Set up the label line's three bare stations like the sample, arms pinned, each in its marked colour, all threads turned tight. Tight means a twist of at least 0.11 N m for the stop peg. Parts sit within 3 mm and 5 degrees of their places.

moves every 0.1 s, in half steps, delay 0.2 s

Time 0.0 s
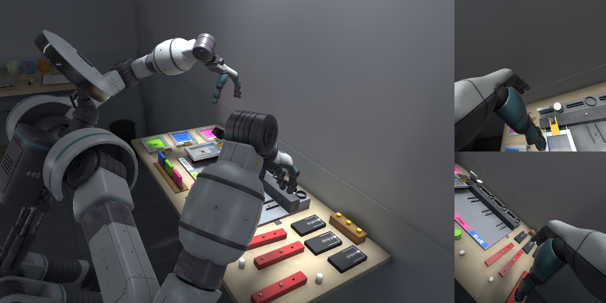C527 R531619423500600500571500570119t521486652i530630654m506630655e472645337 L502610599500600500429500429119t522514652i530370654m506370654e384595624

hold
B496499496
B484495486
B469491472
B455487459
B445486451
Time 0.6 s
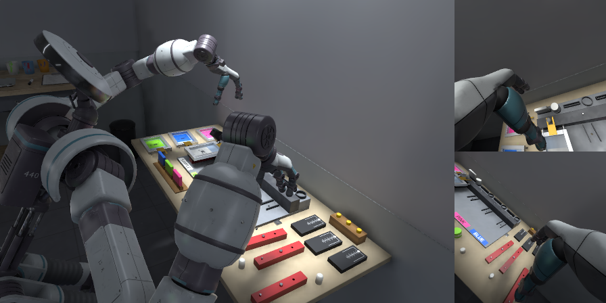C527 R529619418499600499573501569119t521486652i530630654m506630655e469644334 L504612594500600499428499431119t522514652i530370654m506370654e385595622

B441485448
B444485451
B453487458
B466491469
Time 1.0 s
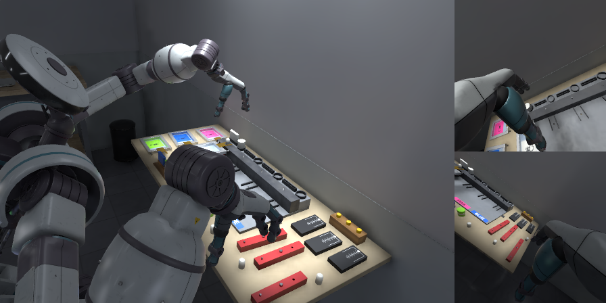C527 R508619374500600500581500558119t521486652i530630654m506630655e441644303 L508610552500600500419500441119t522514652i530370654m506370654e394595600

B482495482
hold
hold
hold
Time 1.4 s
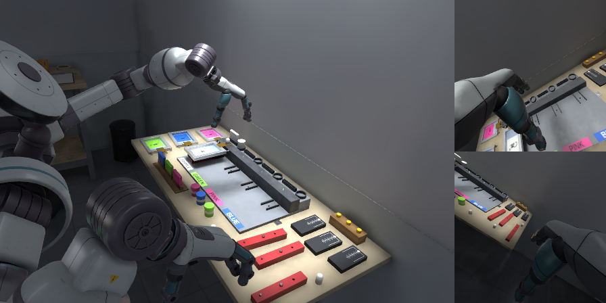C527 R494619352500600501586499552119t521486652i530630654m506630655e417645283 L507609529500600501415500448119t522514652i530370654m506370654e399595582

hold
hold
hold
hold
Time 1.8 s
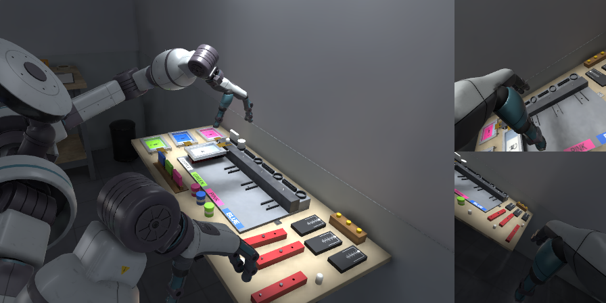C527 R496619354499600500586501552119t521486652i530630654m506630655e418645283 L509611531500600500415500448119t522514652i530370654m506370654e399595583

hold
hold
hold
hold
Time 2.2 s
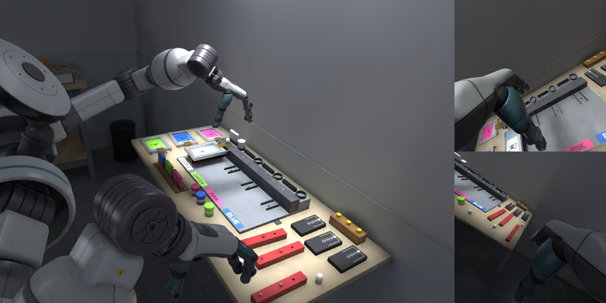C527 R495619353500600500586500552119t521486652i530630654m506630655e418645283 L508610530500600500415500448119t522514652i530370654m506370654e399595583

hold
hold
R500502503
R502504504502500501500
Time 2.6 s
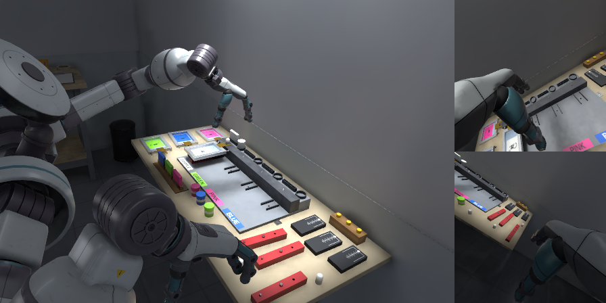C527 R495619353500600500586500552119t521486652i530630654m506630655e418645283 L508610530500600500415500448119t522514652i530370654m506370654e399595583

R502504504
R502504504502500501500e509506504
R504506505502500501500e511510506
R505506506503502502500e511508506
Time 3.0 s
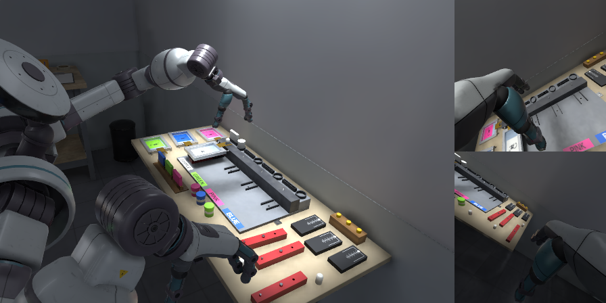C527 R495619354499600501586500552119t521486652i530630654m506630655e418645283 L508610530500600500415500448119t522514652i530370654m506370654e399595583

R504508508e506506505
R504508508503500502500e506508505
R504510511503500502500e506508505
R506510512502500504500e514508505
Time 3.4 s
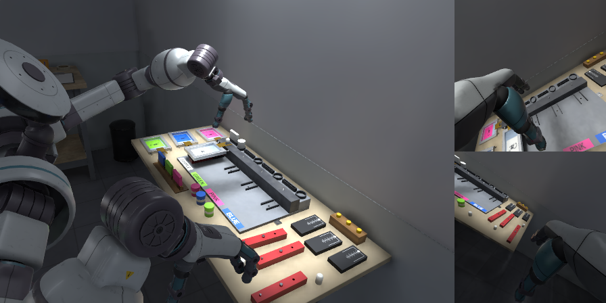C527 R496620355498600502586501551119t521486652i530630654m506630655e420646284 L508610530500600500415500448119t522514652i530370654m506370654e399595583

R506510512502502504500e515510507
R507510513505502504500e514512508
R506510515505502504500e510512507
R506512515505500504500e511512508
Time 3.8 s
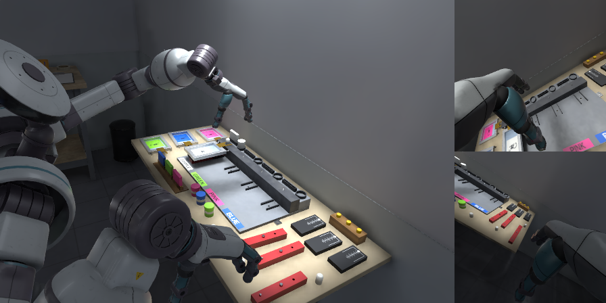C527 R497623358495600504586502551119t521486652i530630654m506630655e422648285 L508611530500600500415500448119t522514652i530370654m506370654e399595583

R507512518504500505500e518512509
R508512519504500505500e518512509
R509512522504500505500e518512509
R509512522505500504500e517512511
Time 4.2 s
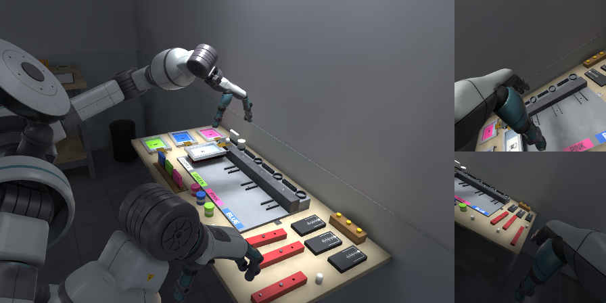C527 R498625361492599507586503550119t521486652i530630654m506630655e425650287 L508610530500600500415500448119t522514652i530370654m506370654e399595583

R506514522504502505500e519514512
R507512523504502505500e520514513
R508512526505500506500e522512514
R509512527505500506500e522516514
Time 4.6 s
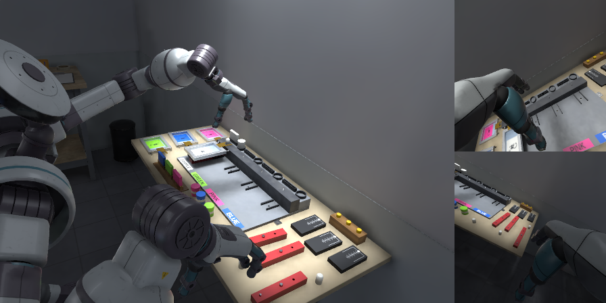C527 R500627366488599510587505550119t521486652i530630654m506630655e428653289 L508610530500600500415500448119t522514652i530370654m506370654e399595583

R511512528504502505500e525512514
R510512530504502505500e523512515
R509512532504500505500e525510517
R507510533504500505500e525510517
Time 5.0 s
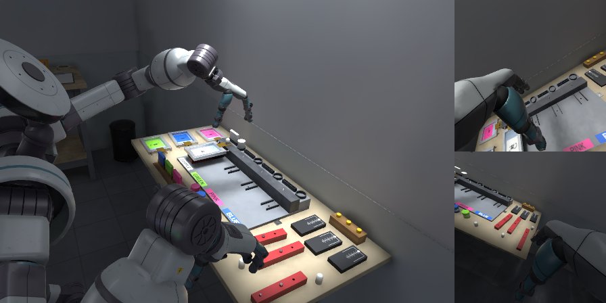C527 R501630372484598513587507549119t521486652i530630654m506630655e433655292 L508611530500600500415500448119t522514652i530370654m506370654e399595583

R509512534502500507500e528510516
R509510534504502508500e528506516
R509508537504502508500e528508516
R509510537504502505500e528506519
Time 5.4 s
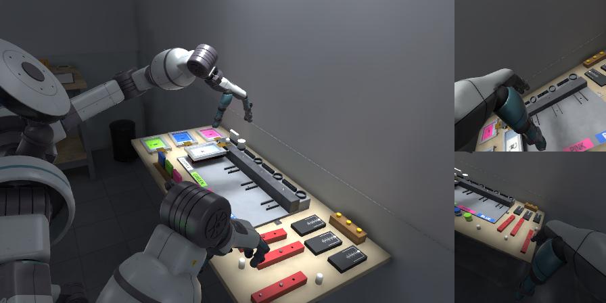C527 R503632377481597514586510549119t521486652i530630654m506630655e439657295 L508610530500600500415500448119t522514652i530370654m506370654e399595583

R508508539502502507500e531508521
R508510539502502507500e532506524
R507508540502502507500e530502520
R507508540501502506500e530502520
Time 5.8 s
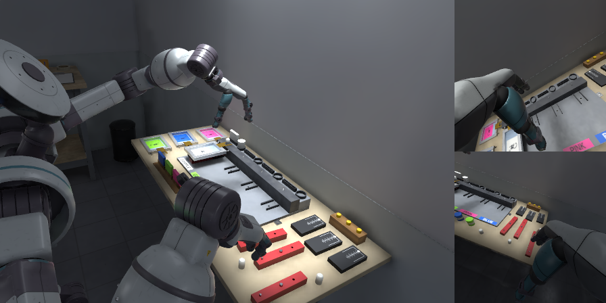C527 R504634385476596517586513548119t521486652i530630654m506630655e445658299 L508610530500600500415500448119t522514652i530370654m506370654e399595583

R507508540500504507500e533502523
R508508542501504508500e533502525
R507508543501504508500e532500524
R507508543500506507500e532498524
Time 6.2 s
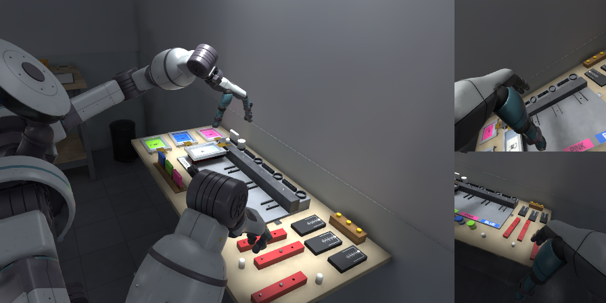C527 R506635394471594517587519547119t521486652i530630654m506630655e451657303 L508610530500600500415500448119t522514652i530370654m506370654e399595583

R507508543500506507500e532496524
R507508543498506509500e531494521
R507508543498508509500e533492525
R507508543498510509500e532492524
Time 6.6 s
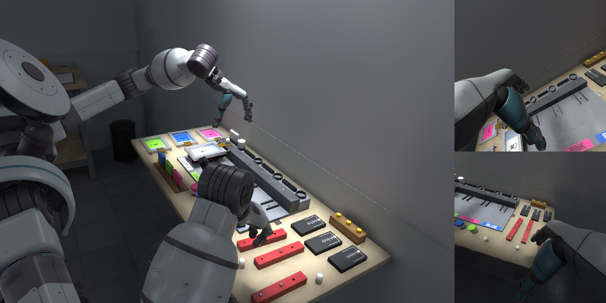C527 R507637402466592518587523544119t521486652i530630654m506630655e458657308 L508610530500600500415500448119t522514652i530370654m506370654e399595583

R507508543498510509500e530490523
R506508542497510508500e530490523
R506508542497510508500e529488525
R506510542495510506500e527486521
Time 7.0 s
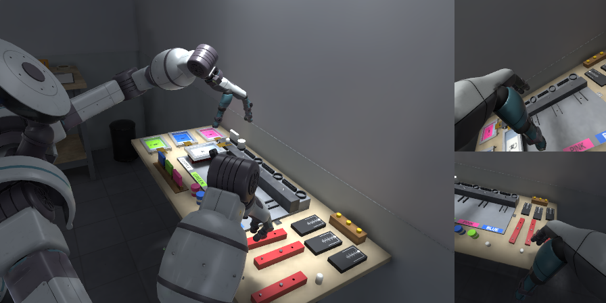C527 R508638411461590518587530538119t521486652i530630654m506630655e464654312 L508610530500600500415500448119t522514652i530370654m506370654e399595583

R507508540495510506500e529482522
R507508538494512505500e527482521
R506506535494512505500e525480519
R506506535494512505500e524476518
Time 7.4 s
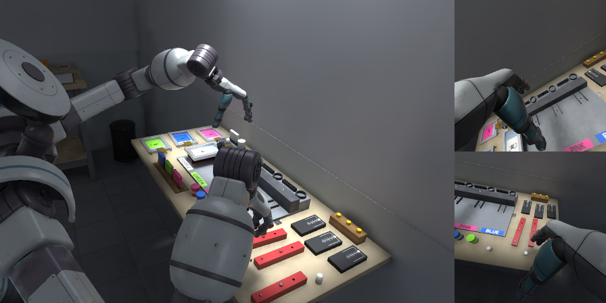C527 R509640420457589517588537530119t521486652i530630654m506630655e471651317 L508611530500600500415500448119t522514652i530370654m506370654e399595583

R506508532494512505500e524472518
R507506530493514502500e522472517
R507508528492514501500e521472516
R507506528492514501500e521470516
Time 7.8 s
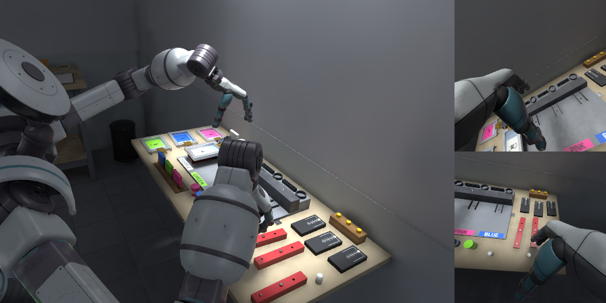C527 R510642427455588516589541520119t521486652i530630654m506630655e476646322 L508610530500600500415500448119t522514652i530370654m506370654e399595583

R506506525492514501500e519470515
R509506522492516501500e517468513
R509508517493516500500e514466511
R511506516491516498500e514466511
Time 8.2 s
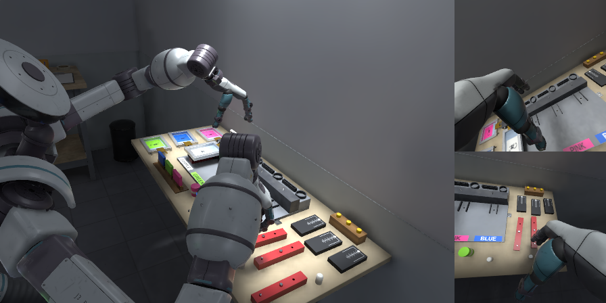C527 R512643432456589515590543508119t521486652i530630654m506630655e481640325 L508610530500600500415500448119t522514652i530370654m506370654e399595583

R510506513491516498500e513468510
R510504513491518498500e513464510
R511506508491518498500e512464511
R512506507490518497500e512464511
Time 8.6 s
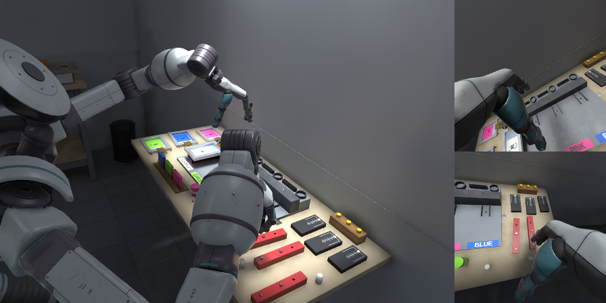C527 R514645435458590514590543495119t521486652i530630654m506630655e484634328 L508610530500600500415500448119t522514652i530370654m506370654e399595583

R513506503491516496500e508464509
R514504501491518496500e506464502
R514502498491518496500e507464508
R515502497491518496500e505466504
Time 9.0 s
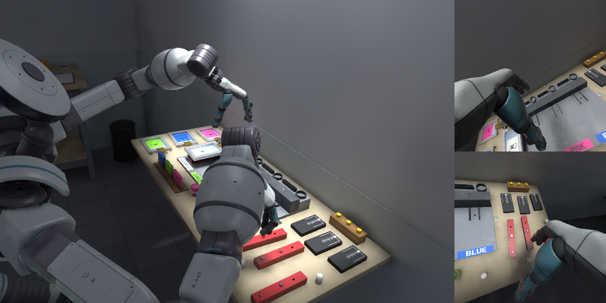C527 R517646436461591513589541481119t521486652i530630654m506630655e486626330 L508611530500600500415500448119t522514652i530370654m506370654e399595583

R514504495492518494500e504466505
R516504492492518494500e502468501
R516502489490518493500e502470501
R517502488490518493500e502468504
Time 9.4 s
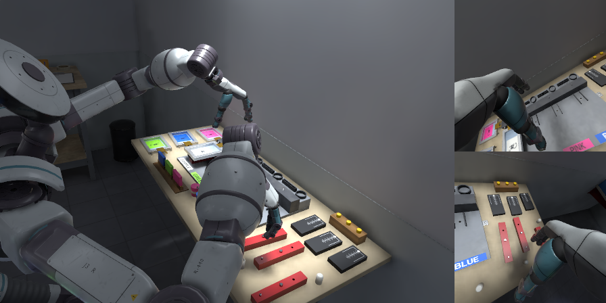C527 R520647435466593512587536467119t521486652i530630654m506630655e487619331 L508611530500600500415500448119t522514652i530370654m506370654e399595583

R517502488492518494500e500466503
R517500485492518494500e498466499
R516500482493518492500e498468499
R517500481493516492500e497472498 Le500502500
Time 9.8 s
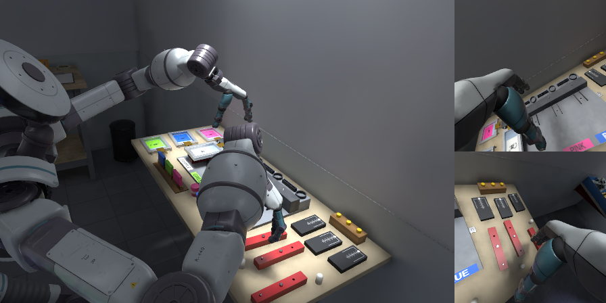C527 R523647433471595511584531456119t521486652i530630654m506630655e487613331 L508610530500600500415500448119t522514652i530370654m506370654e399595583

R517498481493516492500e495474496
R516498479493516492500e496472499
R516500479493516492500e496474499
R517498478493516492500e496474499
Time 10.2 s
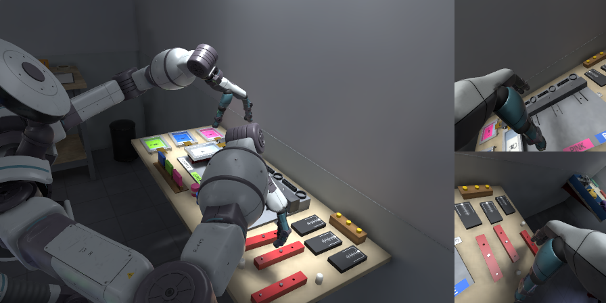C527 R527647429477597509579525444119t521486652i530630654m506630655e486607331 L508610530500600500415500448119t522514652i530370654m506370654e399595583

R515498477493516492500e496478499
R514496478493516492500e496476499
R513500477495514494500e494478498
R514496478495514494500e492474494
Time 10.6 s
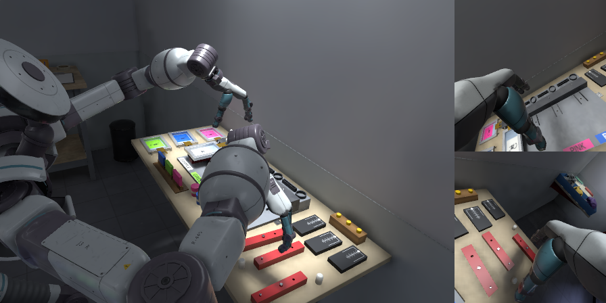C527 R531647424483598507573517433119t521486652i530630654m506630655e485602330 L508610530500600500415500448119t522514652i530370654m506370654e399595583

R514496475495514494500e492478494
R513496477495514494500e494482495
R511496478495512494500e495488496
R511496478495512494500e494484495
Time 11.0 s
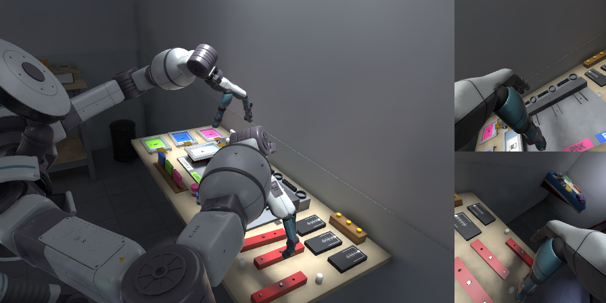C527 R533647420488599506567512427119t521486652i530630654m506630655e484597329 L508610530500600500415500448119t522514652i530370654m506370654e399595583

R510496477495510494500e492482494
R509496479496510495500e492484494
R507496480496510495500e494486495
R508498483496510495500e495488496
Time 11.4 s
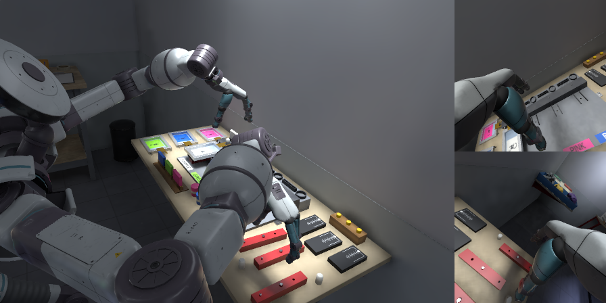C527 R536646415492600503561507421119t521486652i530630654m506630655e482594328 L508610530500600500415500448119t522514652i530370654m506370654e399595583

R508498483496508495500e495490496
R507498485498508496500e495492496
R507498485498506496500e495494496
R504498488498506496500e495492496
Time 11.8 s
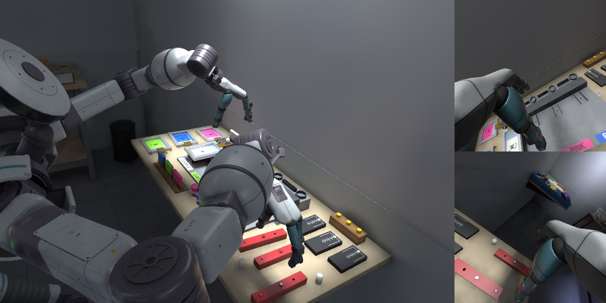C527 R538645411497600501555503417119t521486652i530630654m506630655e481592327 L508610530500600500415500448119t522514652i530370654m506370654e399595583

R504498488e496490499
R504496491500504497500
R503498492498504499500
R502500494498504499500
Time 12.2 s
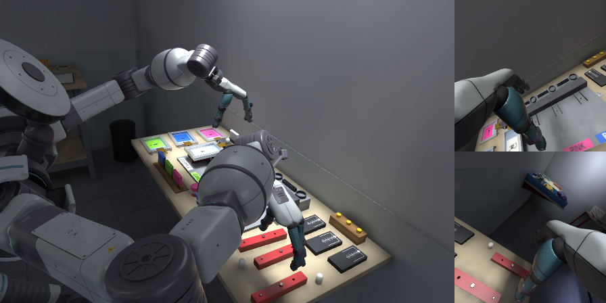C527 R539645408499600501552501415119t521486652i530630654m506630655e480590327 L508610530500600500415500448119t522514652i530370654m506370654e399595583

R501500496
hold
R501498498
hold
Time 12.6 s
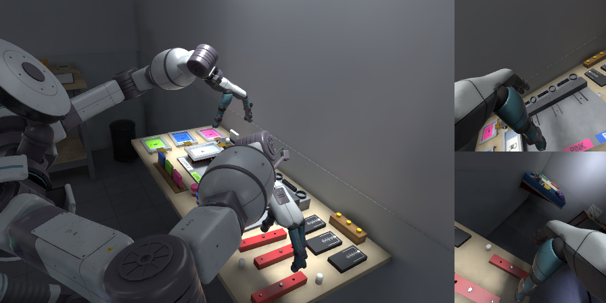C527 R539645407500600500551500414119t521486652i530630654m506630655e480590326 L508610530500600500415500448119t522514652i530370654m506370654e399595583

hold
hold
R500518500t500502501i500498501m500498500
R500538500t500505501i500495501m500494500e506524499
R500562500500502500500t500508501i500492501m500491500
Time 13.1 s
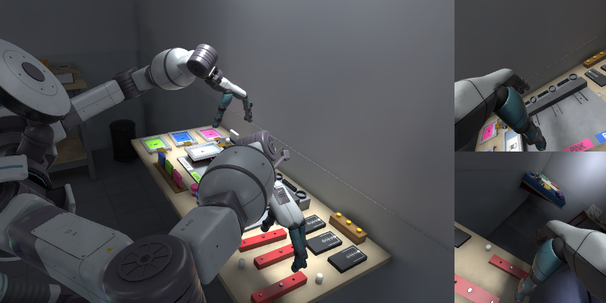C527 R540645407500600500551500414119t521486652i530630654m506630654e480590326 L508610530500600500415500448119t522514652i530370654m506370654e399595583

R500578500t500509501i500491500m500490500
R500586500t500510500i500490500m500490500
R500586500t500510500i500490500m500490500
R501570498t500511500i500490500m500489500e504516501
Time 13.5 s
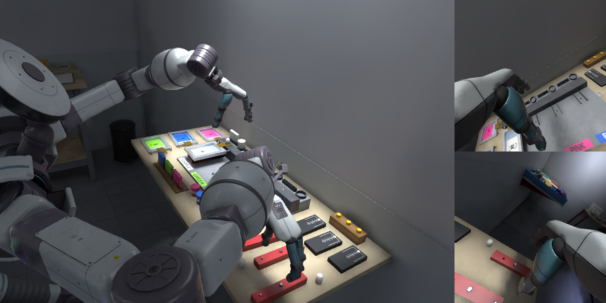C527 R540658407500600500550500413102t522497653i530618655m506619654e481595326 L508610530500600500415500448119t522514652i530370654m506370654e399595583

R501552498500500497500t500511500i500490500m500489500
R500526500t500511500i500490500m500489500
Rt500510500i500490500m500490500
Rt500510500i500489500m500490500
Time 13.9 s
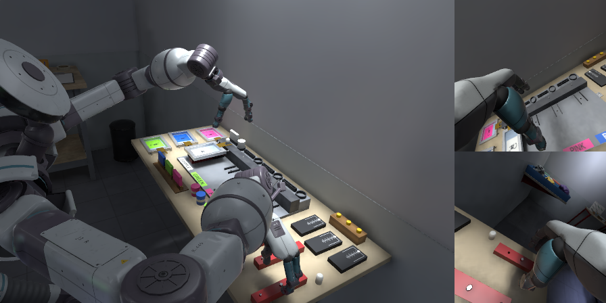C527 R540671407500600500550499413074t522510653i530605655m506605654e482599327 L508610530500600500415500448119t522514652i530370654m506370654e399595583

Rt500509500i500489500m500489500
R500500500t500508500i500495500m500495500
Rt500502500i500497500m500496500
Rt500503500
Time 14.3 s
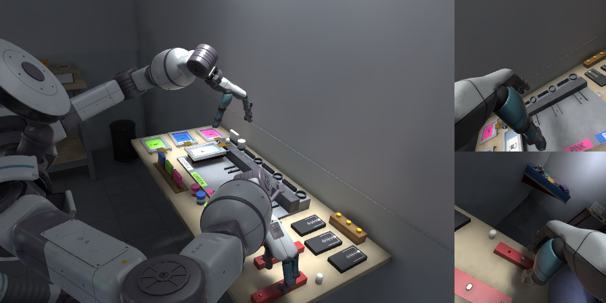C527 R540671407501600500550499413049t522522653i530591655m506592655e483600327 L508610530500600500415500448119t522514652i530370654m506370654e399595583

Rt500504499i500495499m500497499
Rt500501500i500499500m500499500
R505508496t499500500
R512522491500500503500t500499500m500501500
R514534488i500501500
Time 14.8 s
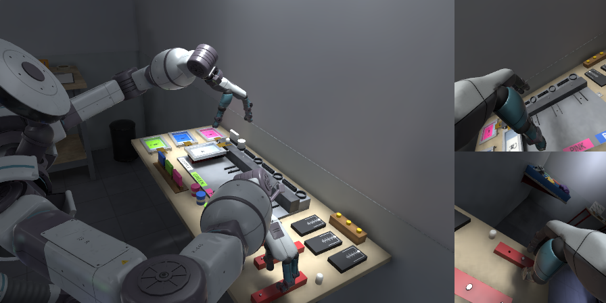C527 R540671407501600500550499413041t522527653i530588654m506589654e483600327 L508610530500600500415500448119t522514652i530370654m506370654e399595583

R510538493
R504538495
R500534500
R500526500
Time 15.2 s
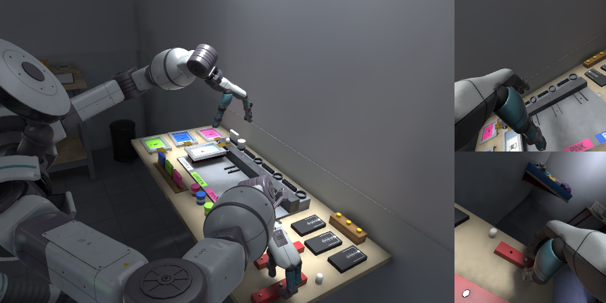C527 R542677405499600500550500413043t521526653i530590655m506590654e483602327 L508610530500600500415500448119t522514652i530370654m506370654e399595583

Re500496500
R500502500
hold
hold
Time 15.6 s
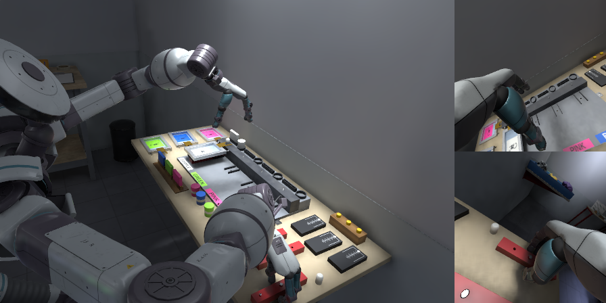C527 R542682405499600500550500413043t521526653i530590655m506590654e483603327 L508610530500600500415500448119t522514652i530370654m506370654e399595583

Rt500501500i500498500m500499500
Rt500505500i500495500m500496500
Ri500495500
Rt500504500i500494500m500496500
